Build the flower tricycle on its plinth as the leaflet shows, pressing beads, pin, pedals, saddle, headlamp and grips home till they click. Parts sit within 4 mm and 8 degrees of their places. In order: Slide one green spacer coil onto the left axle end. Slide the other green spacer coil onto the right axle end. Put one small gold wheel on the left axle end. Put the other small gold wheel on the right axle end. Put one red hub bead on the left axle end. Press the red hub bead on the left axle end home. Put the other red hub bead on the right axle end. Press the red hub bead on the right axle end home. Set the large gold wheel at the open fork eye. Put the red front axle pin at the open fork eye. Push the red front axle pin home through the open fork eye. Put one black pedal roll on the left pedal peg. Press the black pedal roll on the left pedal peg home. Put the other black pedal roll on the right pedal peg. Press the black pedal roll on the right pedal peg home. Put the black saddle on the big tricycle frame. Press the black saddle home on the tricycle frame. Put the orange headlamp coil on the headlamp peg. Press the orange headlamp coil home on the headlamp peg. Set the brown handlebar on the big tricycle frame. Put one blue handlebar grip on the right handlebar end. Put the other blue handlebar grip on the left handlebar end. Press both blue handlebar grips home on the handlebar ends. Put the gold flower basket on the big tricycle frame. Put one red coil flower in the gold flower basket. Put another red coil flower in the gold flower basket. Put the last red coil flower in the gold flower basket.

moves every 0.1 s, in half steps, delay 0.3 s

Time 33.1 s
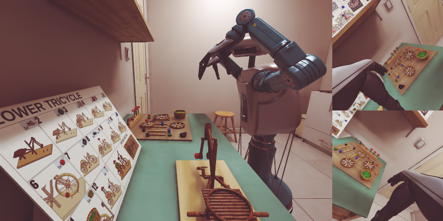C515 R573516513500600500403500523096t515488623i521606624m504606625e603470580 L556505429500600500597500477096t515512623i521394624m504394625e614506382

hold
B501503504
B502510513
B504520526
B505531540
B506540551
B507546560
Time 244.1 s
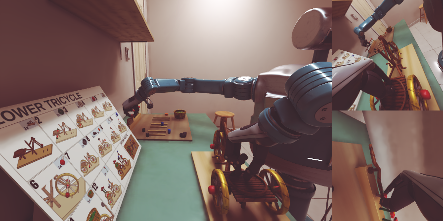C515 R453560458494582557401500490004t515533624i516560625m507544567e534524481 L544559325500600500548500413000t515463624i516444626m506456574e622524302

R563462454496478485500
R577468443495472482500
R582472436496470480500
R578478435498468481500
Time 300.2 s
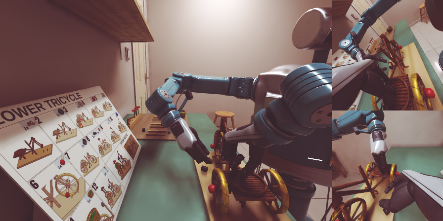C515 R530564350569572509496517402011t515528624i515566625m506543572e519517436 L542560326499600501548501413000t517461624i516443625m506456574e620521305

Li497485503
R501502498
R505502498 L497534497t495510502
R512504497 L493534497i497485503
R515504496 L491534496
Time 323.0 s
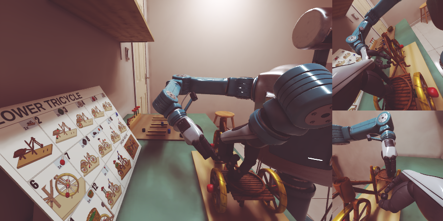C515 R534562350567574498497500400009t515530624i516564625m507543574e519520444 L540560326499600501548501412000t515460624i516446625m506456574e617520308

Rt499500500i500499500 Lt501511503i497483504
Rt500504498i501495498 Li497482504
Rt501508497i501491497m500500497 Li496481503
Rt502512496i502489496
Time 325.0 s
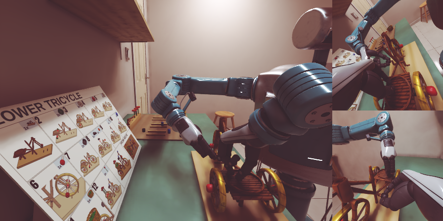C515 R533562350567574498497500400003t515534624i516559625m507545563e519520444 L539560325499600500549500413000t516463624i516443624m506457574e617520309

Lt498509502
R496502498 Lt497508502i497487503
hold
hold
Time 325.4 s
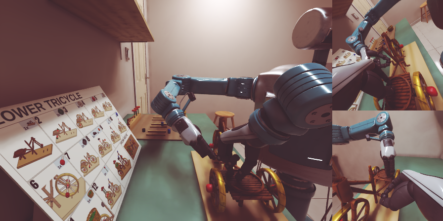C515 R533562350567574498497500400004t516534624i516559625m507545563e519520443 L539560325499600500549501413000t516463624i516444625m506457574e617520308

R490502498t502513496i502490497
R486502498 Lt497507502i497486503
R483504499i501490497
R483504499
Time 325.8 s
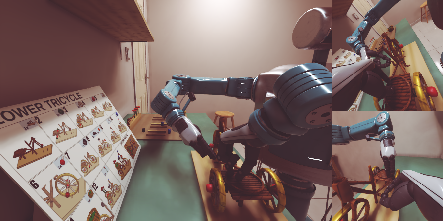C515 R533562350567574498497500400003t516534624i516559625m507545563e519520443 L539560325499600501549501413000t516463624i516444625m506457574e617520309

R487504499i501489496 Lt497507502
hold
Lt497507501i497485502
hold
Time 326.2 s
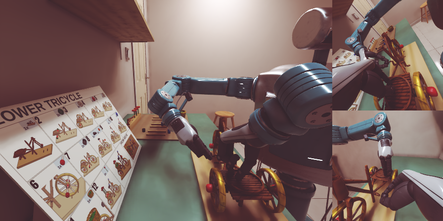C515 R530562350567574498497500400003t516535624i516560625m507545563e519521443 L539560325499600501549501413000t516463625i516445626m506457574e617520309

hold
hold
hold
R498502499499502502500
R500502500500502504500
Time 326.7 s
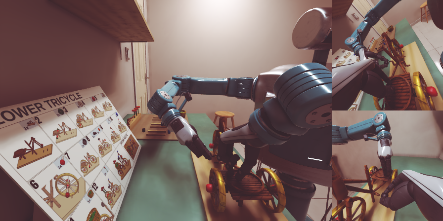C515 R530562350567574498497500400003t516535624i516560625m507545563e519521443 L539560325499600501549501413000t516463624i516444625m506456574e617520309

R504502500500502504500
R505502498500504504500 Lt497506502
R505502498
R505502498
R504504500
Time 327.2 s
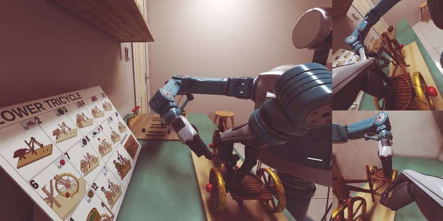C515 R531562351565576497496500400003t516535624i516560625m507545563e519520444 L539560325499600501549501413000t516463624i516444625m506456574e617520309

R503504499
hold
Lt497508501
hold
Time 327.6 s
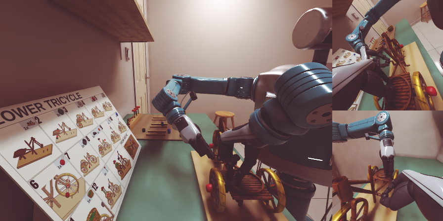C515 R532562351564576496494500400003t516535624i516560625m507545563e519520445 L539560325499600500549501413000t515462625i516443626m506456574e617520309

hold
R499502497
R503502497
R503504497e500494500
R503504497e501492503
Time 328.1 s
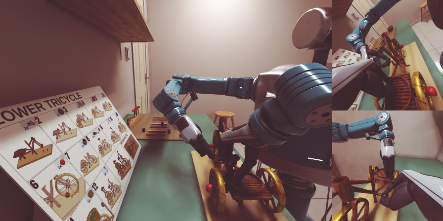C515 R533562351564576496494500400003t516535624i516560625m507545563e519520445 L539560325499600501549501413000t516462624i516443625m506456574e617520309

hold
hold
hold
Rt500506498i501494498
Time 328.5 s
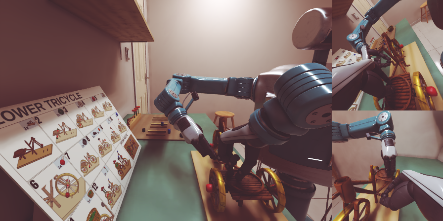C515 R534562351564576496494499400003t516534624i516560625m507545563e519519445 L539560325499600501549501413000t516463624i516444625m506456574e617520308

Rt500501500i500499500
Rt500499500i500501500
Rt501499500i500502500 Li497487503
Rt501498500i500502500
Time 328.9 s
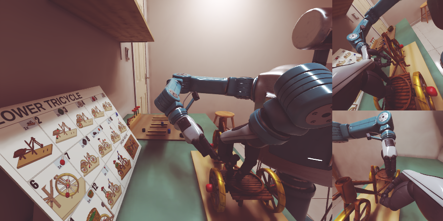C515 R534562351564576496494499400004t516534624i516560625m507545563e519519445 L539560325499600501549501413000t516463624i516443625m506456574e618520308

Rt501498500i500503500
Rt500498500
Rt500497500m500499503 Li497485502
Rt499498500m500500504 Lt498505501
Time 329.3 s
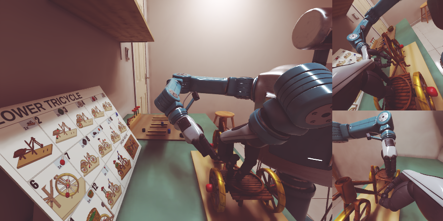C515 R534562351564576496494499400007t516532624i516562625m507545563e519519445 L539560325499600501549501413000t515464624i516445626m506457574e617520308

Rt499498500i500501500m500500505
R494502499m500500503
R489502499m500498505 Li497485503
R483502499m499498505 Lt498505502
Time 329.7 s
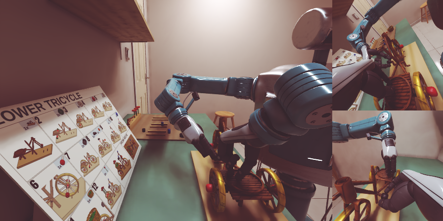C515 R534562351564576496494499400011t516529624i516565625m507544566e519519445 L539560325499600501549501413000t515463624i516444626m506456574e617520308

R478502499 Lt498504501
R478502499 Lt498504501
R480504500m500501502
R485504500 Li497484502
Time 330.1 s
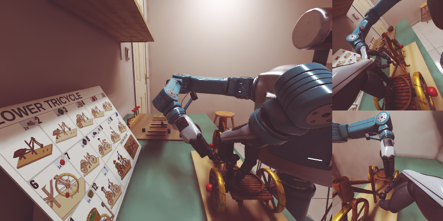C515 R531562351564576496494500400011t515528624i516565625m506542572e519519445 L539560325499600501549501413000t515463625i516444626m506457574e618520308

hold
Lt498504501i497484501
hold
Lt499504501
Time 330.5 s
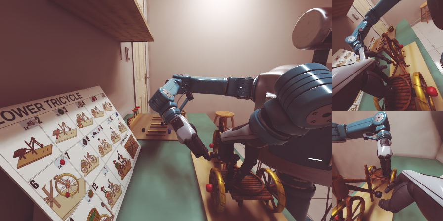C515 R529562351564576496494500400011t515528624i516566625m506543573e519519444 L539560325499600501549501413000t515463625i516444626m506456574e618520308

hold
Rt500503500i500498500
Rt500505500i500496500 Li498488502
Li498489503
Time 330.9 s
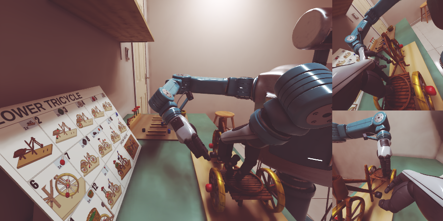C515 R529562351564576496494500400011t515528624i516566625m506543574e519519444 L539560325499600500549501413000t515461624i516441625m506456574e618520308

Rt500505500i500496500 Lt500506502
Rt500504500i500496500
Rt499504500i500496500 Lt500506501i498489502
Rt499504500i500496500 Li498489502
Rt500504500i501495500
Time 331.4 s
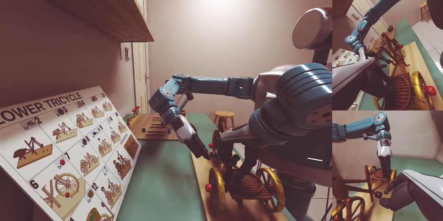C515 R529562351564576496494500400004t516533624i516562625m506543574e519519444 L539560325499600501549501413000t515462624i516442626m506456574e618520308

Rt500505500i500495500
Rt500505500i500495500
Rt500503500i500496500
R499502497t501508497i502492497
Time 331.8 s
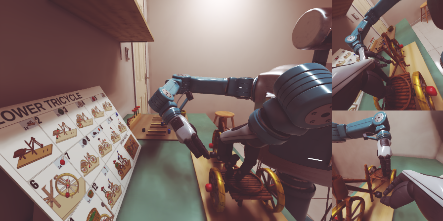C515 R529562351564576496494500400000t515538624i516557625m506543574e519519444 L539560325499600501549501413000t515463624i516443625m506456574e617520308

R503502497t502517493i503483493m500500497 Li498489503
R507504499500504500500t502517493i503483493 L497534497
R509504500501508498500t501509497i501491497m500500497 L495534496t500504501
R513504500501506498500t502518493i503482492m500500497 L494534495t500503501
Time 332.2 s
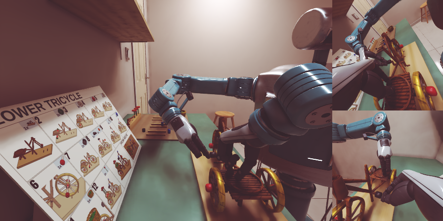C515 R529562351564576496494500400000t515541625i516553626m506543574e519519444 L539560325499600501549501413000t515463624i516443625m506456574e617520308

R517504497501504498500t504525488i505474487m500500497 L494534495
R519506498m500500497 L494534495t500502501
R519506498m500500497 Lt499501501i497486502
Rm500500497
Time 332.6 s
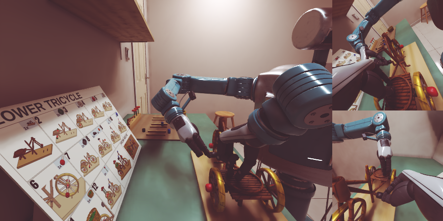C515 R530562351564576493490499401000t514543624i517552626m506543570e519519447 L539560326499600501548501412000t515464624i516445626m506456574e617520309

R516506499m500500497 Li497486501
Rm500500497 Lt498501500i497486501
Rm500501498
hold
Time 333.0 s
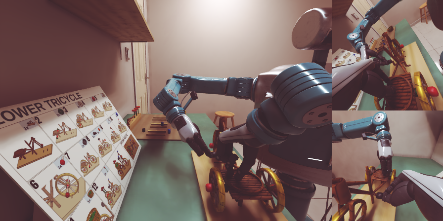C515 R531562351564577492488499401000t513544624i517552625m506543566e519519448 L539560326500600501548501412000t516463625i516444626m506456574e616520310

R511506496503496499500t505520491i504479490m500501500
R503504497501492498500t503505497i501494496m500499505 Li497487503
R497504497501490498500t503489500i499510500m500497506
R493504497501492498500t502484501i498514500m500499506 L497534497t497503501
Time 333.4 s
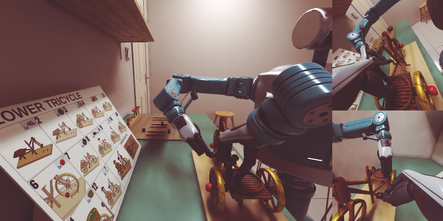C515 R531562351564577492488499401000t513544624i517552625m506544563e520519448 L539560325500600500548500412000t517462624i516443625m506456574e616520310

R490504498500494500500i498514501 L499532497
R492504498t501489501i499510500m500500502
Rt500496500i500503500m500500502
Rt500499500m500500502 Lt496505501i497489503
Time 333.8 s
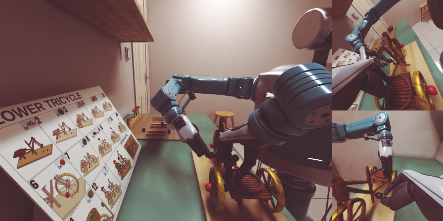C515 R530562351564576496494500400008t515531624i515563625m506543570e519520445 L539560325499600501549501413000t517461624i516442625m506456574e617520309

Rm500500502
R502504496i500499500 L496534498
R508504497m500501502 L495534498
R514504498 L492534498
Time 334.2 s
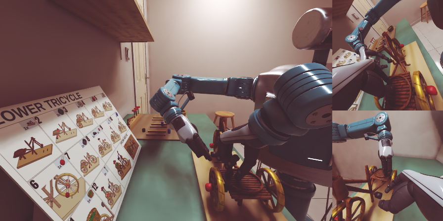C515 R530562351564577496494499400013t515527624i515567625m506543572e519520445 L539560325499600501549501413000t516462624i516443626m506456574e617520309

R514502498 L490534498
R511502496501500498500
R503504497 L493534497i497486502
R499506497
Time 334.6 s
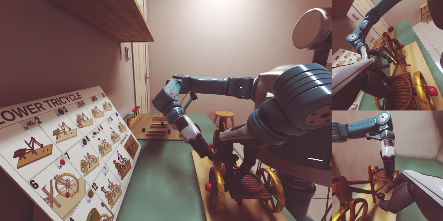C515 R533562351564577496494499400013t515527624i515566625m506543574e519520445 L539560325499600501548501413000t515463625i516445626m506456574e616520310

hold
Lt497502501
hold
hold
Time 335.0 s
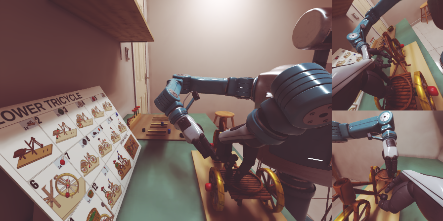C515 R534562351565576496494500400013t515527624i515566625m506543574e519519445 L538560325500600501548501413000t516463624i516444626m506456574e616520311

Rt500504500i500497500 Li497487502
Rt500505500i500496500
Rt500505500i500495500
Rt500502500i500495500 Lt498503500
Rt500499500i500495500 Lt498504500
Ri501495500
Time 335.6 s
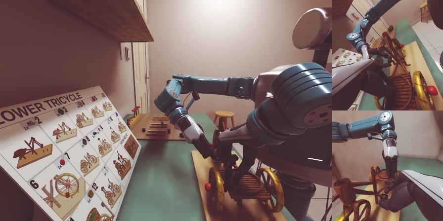C515 R534562351565576496494500400009t515530625i515564625m506543574e519520445 L538560325500600500548501413000t516462625i516443626m506456574e616520311

Ri501495500
Rt500504499i500497499
Rt501509498i501494498m500500498
Rt501513497i502490496m500500497
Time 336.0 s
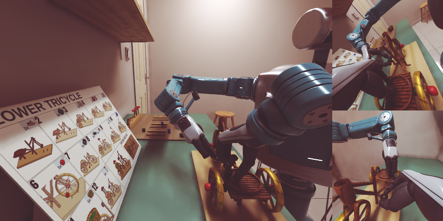C515 R534562350565576496494500400007t515529625i516558626m506544574e519520445 L538560325499600501548501413000t516463624i516444625m506456574e616520311

Rt501513497i502489496 Lt498502501
R495502498i502488496m500500497
R492502498m500500497
Rm500500497
R490502498m500500497
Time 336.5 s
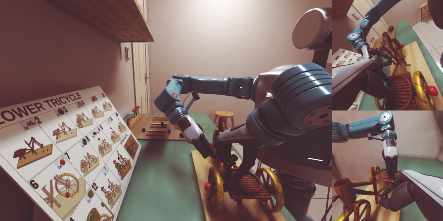C515 R534562351565576496494500400004t515532624i516557625m506544571e519520445 L538560325499600501548501413000t516463624i516444625m506456574e616520311

Li498488502
Rm500500497
hold
Rm500500497 Li498489502
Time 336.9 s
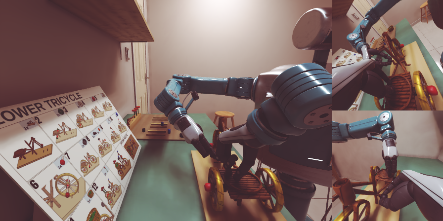C515 R534562351565576496494500400004t516532625i516557625m507544568e519520445 L538560325499600501549501413000t516462624i516443625m506456574e616520311

hold
Rt500510497i501491497
Rt500504499i500497499m500500501
Rt500499500i500501500 Li498490503
Rt500499500i500501500
Rt500498500i500502500
Rt500498500i500502500
Rt500495500i500506500m500500501
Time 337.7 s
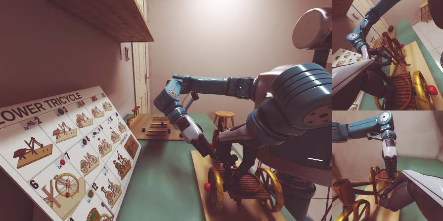C515 R533562351565576496494500400006t516531625i516558626m507544565e519520445 L538560325499600501549501413000t516462624i516443626m506456574e616520311

Rt499492500i499510500m500501503 Li498488501
Rt499495500m500500504
Rt499498500m500500504 Li498488501
Rm500501503
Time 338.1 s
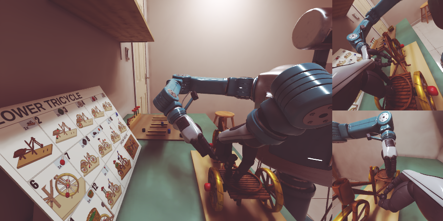C515 R533562351565576496494500400010t516528625i516561626m507544566e519520445 L538560325499600501548501413000t516463625i516445626m506456574e616520311

Rm500500502
Rm500500502
R492502498t500501500
R485498500m499500502
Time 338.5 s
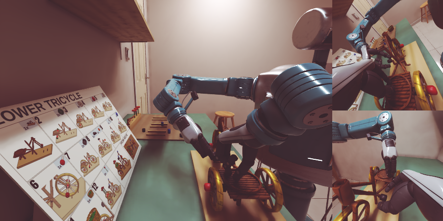C515 R533562351565576496494500400019t515523625i515570626m507545570e519520445 L538560325499600501549501413000t515462624i516442625m506456574e616520311

R474494504502500501500e500490496 Lt498504501i498491503
R464488508503500503500m500500502
R454488519504498511500
R449488534505496518500m500499501 Li498490502
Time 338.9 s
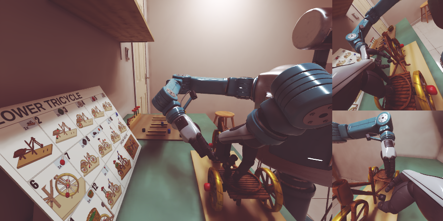C515 R531561351564576496494500400019t515524625i515570626m506544572e519520445 L538560325499600501549501413000t515462624i516442625m506456574e616520311

R448490551508498526500
R450494561512498532500
R451496563515498535500e512476541
R451496559515500535500
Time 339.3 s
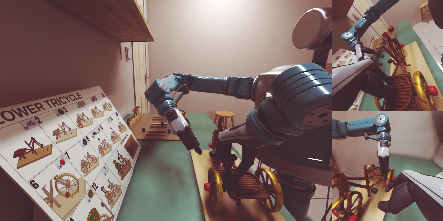C515 R522558357557582499496502400018t515524625i515570626m506544574e519517446 L538560325499600501549502413000t515463624i516444626m506456574e616520311

R453494555515502535500 Li498489501
R454494554514502537500
R454492552514504537500
R457492551514506537500
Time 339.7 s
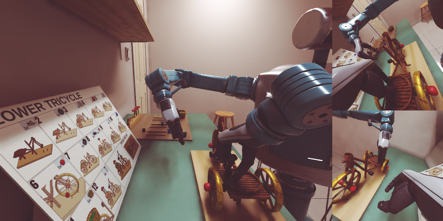C515 R512557370534594508494510401018t515524625i515570626m506543574e522513455 L538560325499600501549501413000t515463624i516444626m506456574e616520311

R459494552512508536500
R460498554510508535500 Lt498505501i498492502
R461500557510508535500
R464504560510510535500
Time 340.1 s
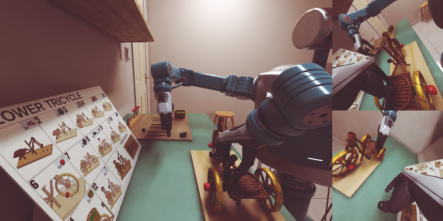C515 R502555382508598516486517402018t515524625i515570626m506543574e525512463 L538560325499600501549501413000t515462624i516442625m506456574e616520311

R466508566508512536500 Li498492502
R466512570506512536500
R467514573506512536500 Li498493502
R466516575508512536500
